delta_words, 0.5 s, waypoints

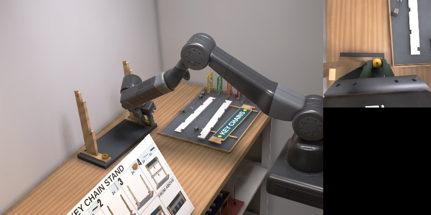R -146 1061 1693, 18 93 32, 87 0 -49, 31. Base. Camera 1107, -4 51 86, 100 8 0

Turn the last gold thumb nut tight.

R right 1 away 2 ccw 3 open 2 B500500500
